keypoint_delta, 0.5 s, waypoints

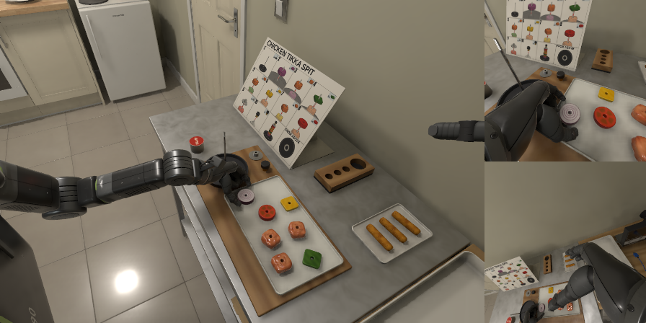R 240 172 207, -26 57 78, 95 29 10, 96, tips 15 -12 123, 21 106 124, 4 106 125, -13 107 122, -28 104 102. L 12 634 524, 55 81 -21, -37 0 -93, 43, tips 15 -7 124, 15 -86 126, 6 -43 74, -10 -40 66, -21 -39 59. Camera 675, 1 70 72, 100 -2 0

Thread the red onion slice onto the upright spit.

R499500499500499500500499500 L504516496502501506498501497t501494500i500505500m500500500r500500500l501500500
